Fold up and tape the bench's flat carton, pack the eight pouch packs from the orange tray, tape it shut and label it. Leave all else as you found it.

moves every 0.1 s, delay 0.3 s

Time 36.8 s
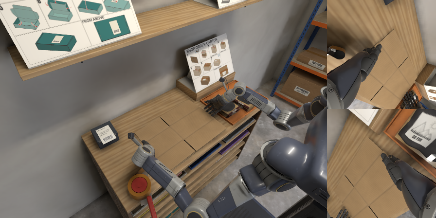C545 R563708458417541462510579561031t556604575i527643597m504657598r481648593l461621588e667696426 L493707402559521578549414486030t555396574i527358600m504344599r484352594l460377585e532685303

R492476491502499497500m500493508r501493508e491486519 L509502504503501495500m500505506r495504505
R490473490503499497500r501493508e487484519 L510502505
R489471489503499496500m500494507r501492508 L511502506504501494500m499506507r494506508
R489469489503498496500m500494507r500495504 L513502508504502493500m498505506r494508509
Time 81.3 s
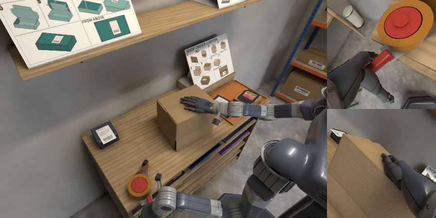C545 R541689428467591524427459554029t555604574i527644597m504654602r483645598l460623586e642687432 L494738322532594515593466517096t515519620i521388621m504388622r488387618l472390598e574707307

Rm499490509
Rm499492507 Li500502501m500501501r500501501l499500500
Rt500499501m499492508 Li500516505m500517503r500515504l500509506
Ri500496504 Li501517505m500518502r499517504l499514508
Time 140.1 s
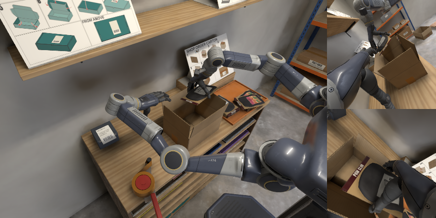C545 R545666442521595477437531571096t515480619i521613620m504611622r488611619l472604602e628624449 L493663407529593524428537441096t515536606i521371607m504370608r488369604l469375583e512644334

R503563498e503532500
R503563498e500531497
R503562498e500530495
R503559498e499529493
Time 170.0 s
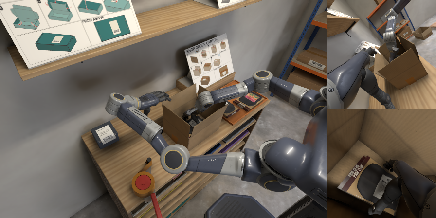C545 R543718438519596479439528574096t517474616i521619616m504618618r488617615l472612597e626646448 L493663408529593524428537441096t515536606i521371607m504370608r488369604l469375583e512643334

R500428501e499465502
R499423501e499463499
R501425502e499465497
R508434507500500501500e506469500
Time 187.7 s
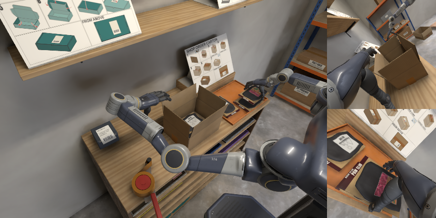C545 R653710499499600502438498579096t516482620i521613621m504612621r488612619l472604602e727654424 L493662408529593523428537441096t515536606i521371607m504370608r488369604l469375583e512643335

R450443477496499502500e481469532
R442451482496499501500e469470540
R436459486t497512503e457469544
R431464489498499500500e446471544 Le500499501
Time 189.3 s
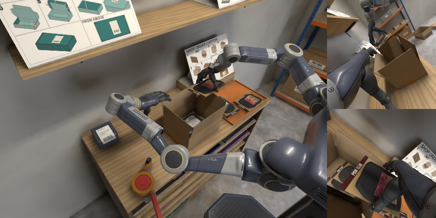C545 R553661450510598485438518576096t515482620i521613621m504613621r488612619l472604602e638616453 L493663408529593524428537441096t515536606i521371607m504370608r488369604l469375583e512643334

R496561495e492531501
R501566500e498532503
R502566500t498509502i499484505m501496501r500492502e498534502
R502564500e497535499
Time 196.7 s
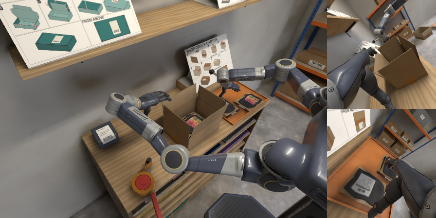C545 R603704489501600501579498561096t515470613i521622613m504623615r487623611l471618591e656638460 L493663408529593524428537441096t515536606i521371607m504370608r488369604l469375583e512644334

R502530500501501500500
R502520499
R501509499
hold
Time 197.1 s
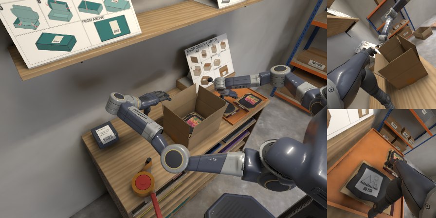C545 R603724490502600501581498558096t515470613i521622613m504623615r487623611l471618591e652649457 L493663408529593524428537441096t515536606i521371607m504370608r488369604l469375583e512643334

hold
R501500499t500503502i500496503m500496503r500497503l500496504
Rt500504503i500495504m500495504r500496503l500495505
R501501500i500495503r500495504l500495505
R501500500t500503502i500495504m500495504r500495504l500495504
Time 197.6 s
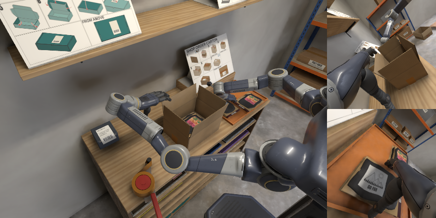C545 R604728490502600502582498558096t515470613i521622613m504623615r487623611l471618591e652651457 L493663408529593524428537441096t515536606i521371607m504370608r488369604l469375583e512643334

Ri500495503m500495503r500495503l500495504
Rt500503501i500495503m500495503r500494503l500492506
Rt500504502i500494504m500495503r500494503l500492505
R501500499t500502501i500499500m500495503l500495503
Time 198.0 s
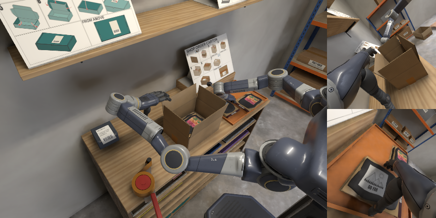C545 R603728490502600502582498558096t515476616i521616619m504616620r487617616l472610598e652651457 L493663408529593524428537441096t515536606i521371607m504370608r488369604l469375583e512643334

Rt500499500m500495503r500496502
Rt500503501i500491504m500499500r500501500
R500500499t500509504i500488505m500499500r500501500
R500494499499500501500t500516506i500486505m500497500r500499501
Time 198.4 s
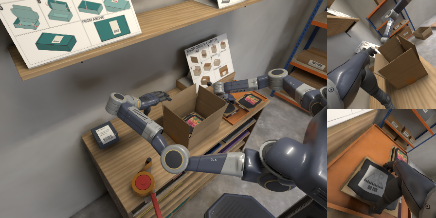C545 R604728490502600502582497558096t515478617i521615620m504611623r487611619l472602604e652651457 L493662408529593524428537441096t515536606i521371607m504370608r488369604l469375583e512643334

R500472499499499501500t500517505i500486505m500495500r500497501
R500450499499496501500t499515504e510472507
R498441498499486502500t498513503i500487504m500489502r500496501e518465507
R494442497498476503500t500509502i500492502m500494502l500498501e523464506
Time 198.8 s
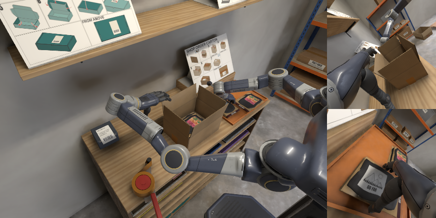C545 R603726490502600501581498558096t516480619i521612622m504611623r487612620l472602604e652650457 L493663408529593524428537441096t515536606i521371607m504370608r488369604l469375583e512643334

R493447497498471503500t500492499i500500499m500502501r500498501l500501499e524467504
R495469497499481502500t500493500i500499499m500496501r500497501l500501500e515481501 Le500497503
R499489499m500495500r500495501
Rt500501501i500497500r500494501
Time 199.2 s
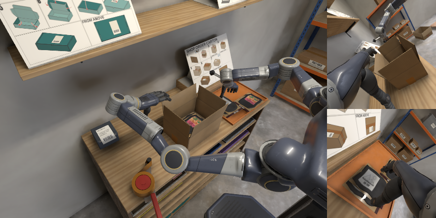C545 R601701489498600500564501577087t515497624i521596627m504602625r487608620l472601604e660636460 L493663408529593524428537441096t515536606i521371607m504370608r488369604l469375583e512643334

R500500501500500500500t500503501i500496500m500495500r500494500
R501500500t500503501m500495500r500495500
Rt500504501i500497500m500495500r500496500
R501499499t500506501i500496500m500495500r500495500
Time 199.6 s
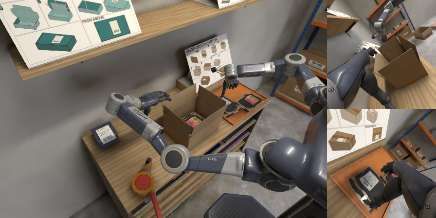C545 R600696489497600499555502584090t515490624i521594626m504597625r487600622l472602603e664631460 L493663408529593524428537441096t515536606i521371607m504370608r488369604l469375583e512643334

Rt500505500m500495500r500495500
Rt500504500i500496500m500495500r500495500
Rt500503500i500496500m499495500r500495500l500503498
Rt500504500i500496500m499495500r500495500
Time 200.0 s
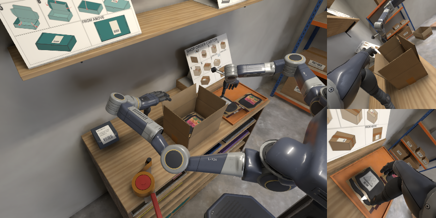C545 R600696489497600499555502584080t515495625i521589626m504591625r487595622l472602603e664631460 L493662408529593524428537441096t515536606i521371607m504370608r488369604l469375583e512643334

Rt500501500i500508500m500508500r500504500l500495503
Rt500491499i500518499m500518500r500514500l500498502
Rt500483495i500524495m500523497r500522497l500506496
Rt500480492i500523490m500525491r500520494l501513491
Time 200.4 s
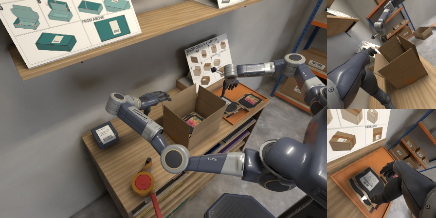C545 R600696489497600499555502584070t515500625i521585626m504585625r487589622l472605602e664631460 L493663408529593524428537441096t515536606i521371607m504370608r488369604l469375583e512643334

Rt501480490i500519489m500516492r500518491l499516488
Rt498487493m500512493r500512493
Rr500507495
Rt500498498l500502498
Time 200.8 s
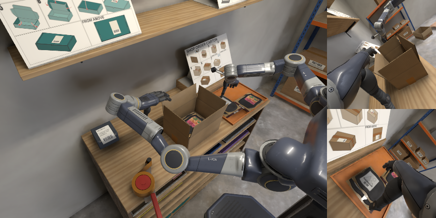C545 R600696489497600499555502584096t515481619i521614619m504615620r487614617l473611598e664631460 L493663408529593524428537441096t515536606i521371607m504370608r488369604l469375583e512643334

hold
R503504499500505499500l500501499
R506509498501511499500
R507513497501515499500
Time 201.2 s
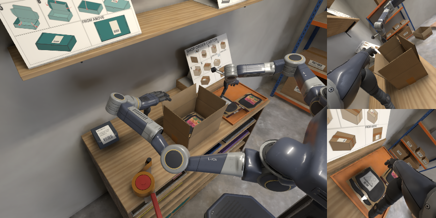C545 R600696489497600499555502584096t514471613i521622613m504623615r487623611l471619591e664631460 L493663408529593524428537441096t515536606i521371607m504370608r488369604l469375583e512643334

R507514498501517498500
R507514498501517498500
R507513497501516498500e487510498
R505508498500511499500e489505499
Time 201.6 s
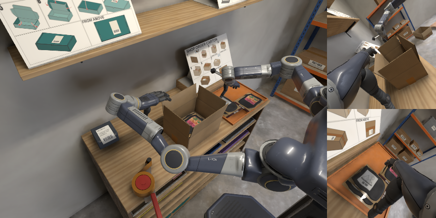C545 R602700489499600500569501573096t515470613i521622613m504623615r487623611l471619590e661634460 L493663408529593524428537441096t515536606i521371607m504370608r488369604l469375583e512643334

hold
hold
hold
hold
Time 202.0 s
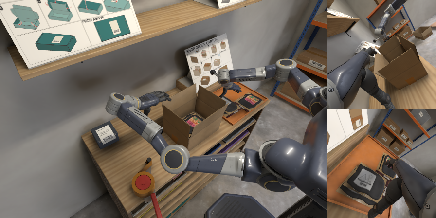C545 R604705488501600501582498558096t515470613i521622613m504623615r487623611l471619590e657638460 L493663408529593523428537441096t515536606i521371607m504370608r488369604l469375583e512643334

hold
R506520504500500501500
R512539508499500502500
R514545509498500502500e508523498
R512540508499500502500e503518498
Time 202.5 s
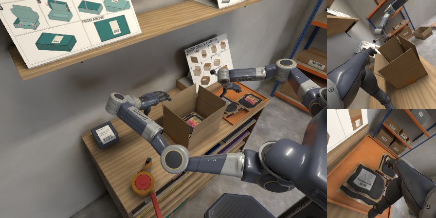C545 R604705488501600501581498558096t515470613i521622613m504623615r487623611l471619590e657638460 L493662408529593524428537441096t515536606i521371607m504370608r488369604l469375583e512644334

R507531504
R502520499500500501500
R496510495
R493505493
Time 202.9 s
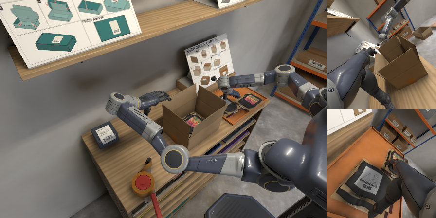C545 R609724492499600499581502558096t515470613i521622613m504623615r487623611l471619590e659648459 L493663408529593524428537441096t515536606i521371607m504370608r488369604l469375583e512644334

R491503493r500495503
R490503492r500493504
R492504492501500500500r501491505
R493505493502500498500r501490506
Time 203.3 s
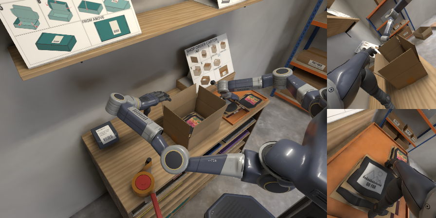C545 R607728491499600499581501558096t515470613i521622613m504623615r487629607l471619590e657650458 L493662407529593524428537441096t515536606i521371607m504370608r488369604l469375583e512644334

Rr500489507
Rr500488507
Rr500488506
hold
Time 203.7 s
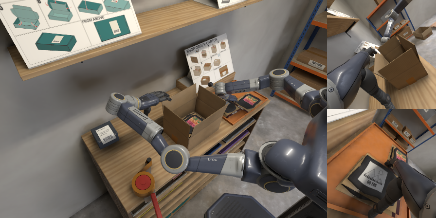C545 R604729489503600502581496558096t515470613i521622613m504623615r488628608l471619590e652651457 L493662408529593524428537441096t515536606i521371607m504370608r488369604l469375583e512644334

Rr500489506
hold
Rt500504502i500496503m500495503r500494504l501496504
R501504499t500504503i500495504m500494504r500496504l501495505
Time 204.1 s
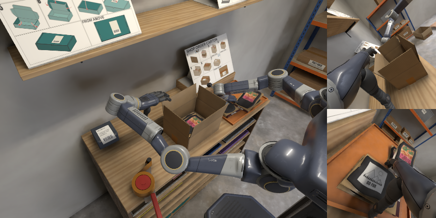C545 R604728489503600502581496558096t515471613i521622613m504623615r488621611l471619590e652651457 L493663408529593524428537441096t515536606i521371607m504370608r488369604l469375583e512644334

R501505499i500495504m500495504l500495505
Ri500495503m500495503r500495504l500495504
Rt500502501i500494504m500495503r500493504l500495504
Rt500503502i500494504m500495503r500492504l500495503
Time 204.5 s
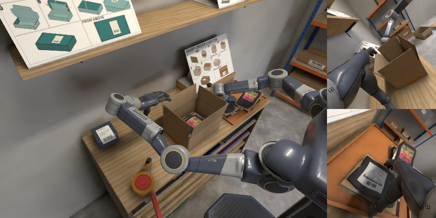C545 R604728488504600502581496558096t515474615i521618617m504618619r488621614l472614595e652651457 L493662407529593524428538441096t515536606i521371607m504370608r488369604l469375583e512644334

R501505499t500505503i500494503m500495503r500492504l500495503
Rt500506503i500494503m501500500l500495503
Ri500496501m500499500r500488506l500497503
Rt500508503i500494502m500497500r500488506
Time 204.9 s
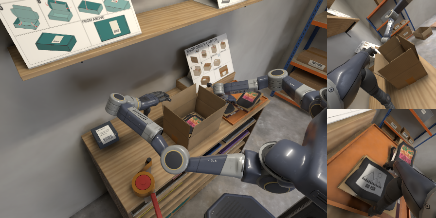C545 R604728489503600502581496558096t515475616i521612621m504613622r488620615l472607600e652651457 L493663407529593524428537441096t515536606i521371607m504370608r488369604l469375583e512644335

hold
R502507499t500508503i500493503m500498501l500499501
Rt500509503m500498501r499494502
Rt500511504i500492503m500497501r499491503l500499501
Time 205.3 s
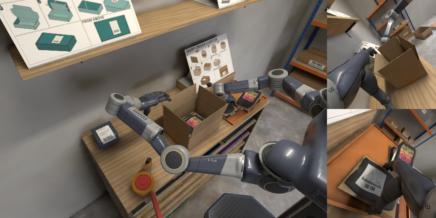C545 R604728488503600502581496558096t515476617i521611621m504611622r488615618l472605602e652651457 L493663407529593524428538441096t515536606i521371607m504370608r488369604l469375583e512644335

Rt500512504i500491503m500496501
Rt500513504i500490503
Rt500514504i499489504r500499500
hold
Rt498513503i500485505m500494501
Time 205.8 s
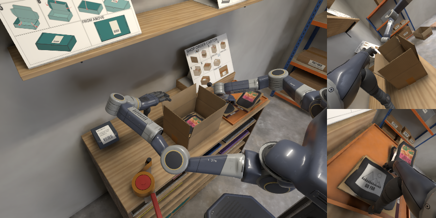C545 R604728488502600502581497558096t515478618i521612621m504611622r487610620l472603603e652651457 L493662407529593524428538441096t515536606i521371607m504370608r488369604l469375583e512644335

Ri500483506m500492502
hold
Rt498509503i500488505m500494502
Rt499503501i500496502m500498501r500499500
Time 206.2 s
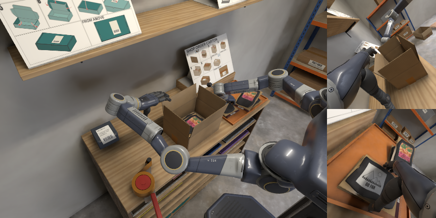C545 R603728488502600502581497558096t517482620i521614620m504612622r487611619l472603603e652651457 L493663407529593524428538441096t515536606i521371607m504370608r488369604l469375583e512644335

Rt500500499i500500499m500501499r500501500l500501499
Rt500499499i500502499m500502498r500503499l500502498
R503504500t497498498i500503498m500503497r500504498l500504497
R503498500t500496498i500503497m500504497r500505497l500505497
R503489500t502490494i500508493m500509494r500511493l499512491e504492502
R502473499t498492495i500506495r500510493e505483504
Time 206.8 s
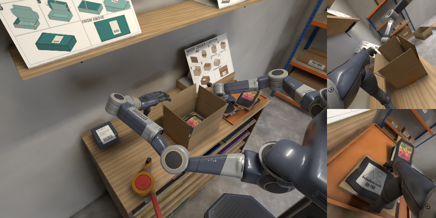C545 R604728488503600502581497558096t517480618i521616619m504613621r487612618l472604602e652651457 L493663407529593524428538441096t515536606i521371607m504370608r488369604l469375583e512644335

R502460497t498495496i500503497r500507495l499508493e507478505
R503451496t499500499i500499500r500502499l500504496e507475505
R503451496
R502469497r500499501
